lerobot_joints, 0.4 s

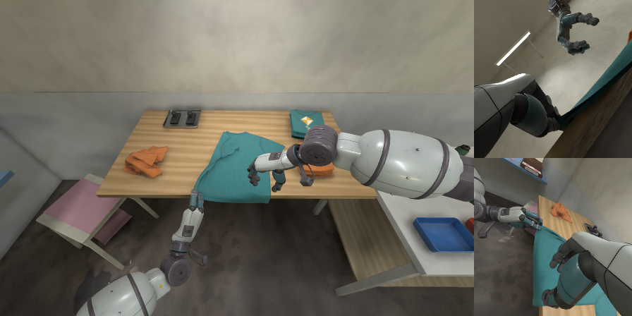R joints 84 57 -81 122 69 -49 1, 563 -101 117, 0 -1 -100, 44 90 -1, 50, tips 22 22 154, 30 92 155, 6 93 155. L joints 15 40 -45 107 -115 -55 112, 566 160 28, 98 7 -18, -19 35 -92, 0, tips 19 -48 154, 31 -60 154, 6 -63 155. Torso joints 488. Base. Head 0 48. Camera 190 0 671, 67 0 -74, 0 -100 0
{"right_j1.pos": 84.5, "right_j2.pos": 57.4, "right_j3.pos": -81.2, "right_j4.pos": 122.5, "right_j5.pos": 69.3, "right_j6.pos": -49.1, "right_j7.pos": 1.0, "right_grip.pos": 42, "right_thumb_x.pos": 21.5, "right_thumb_y.pos": 22.4, "right_thumb_z.pos": 153.5, "right_index_x.pos": 29.6, "right_index_y.pos": 92.5, "right_index_z.pos": 154.6, "right_middle_x.pos": 5.9, "right_middle_y.pos": 92.7, "right_middle_z.pos": 154.7, "left_j1.pos": 15.3, "left_j2.pos": 40.0, "left_j3.pos": -45.2, "left_j4.pos": 106.7, "left_j5.pos": -114.5, "left_j6.pos": -55.1, "left_j7.pos": 111.5, "left_grip.pos": 0, "left_thumb_x.pos": 19.4, "left_thumb_y.pos": -48.5, "left_thumb_z.pos": 153.7, "left_index_x.pos": 31.3, "left_index_y.pos": -60.5, "left_index_z.pos": 154.3, "left_middle_x.pos": 5.7, "left_middle_y.pos": -62.9, "left_middle_z.pos": 155.3, "t1.pos": 487.8, "forward.pos": 0.0, "left.pos": 0.0, "turn_left.pos": 0.0, "pan.pos": 0.0, "tilt.pos": 48.0}

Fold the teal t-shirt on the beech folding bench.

{"right_j1.pos": 86.2, "right_j2.pos": 55.8, "right_j3.pos": -81.6, "right_j4.pos": 117.4, "right_j5.pos": 74.3, "right_j6.pos": -48.7, "right_j7.pos": -4.8, "right_grip.pos": 36, "right_thumb_x.pos": 21.6, "right_thumb_y.pos": 28.3, "right_thumb_z.pos": 152.7, "right_index_x.pos": 30.1, "right_index_y.pos": 88.4, "right_index_z.pos": 154.2, "right_middle_x.pos": 5.9, "right_middle_y.pos": 89.8, "right_middle_z.pos": 154.2, "left_j1.pos": 14.4, "left_j2.pos": 41.8, "left_j3.pos": -43.6, "left_j4.pos": 110.8, "left_j5.pos": -113.2, "left_j6.pos": -47.1, "left_j7.pos": 96.6, "left_grip.pos": 0, "left_thumb_x.pos": 25.2, "left_thumb_y.pos": -79.3, "left_thumb_z.pos": 141.2, "left_index_x.pos": 28.2, "left_index_y.pos": -41.6, "left_index_z.pos": 145.7, "left_middle_x.pos": 6.8, "left_middle_y.pos": -51.5, "left_middle_z.pos": 149.3, "t1.pos": 488.4, "forward.pos": 0.1, "left.pos": 0.0, "turn_left.pos": 0.0, "pan.pos": 0.0, "tilt.pos": 47.9}
